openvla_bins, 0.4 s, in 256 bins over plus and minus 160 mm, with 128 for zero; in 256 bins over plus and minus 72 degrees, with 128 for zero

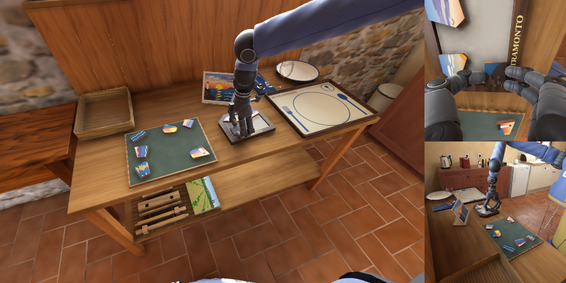R 111 -51 838, 0 67 75, 37 69 -62, 35, tips 0 -30 159, 15 28 160, -15 28 160. Camera 626, 0 -66 -75

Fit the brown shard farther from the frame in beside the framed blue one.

127 133 129 128 128 128 35 128 128 128 128 128 128 128 128 128
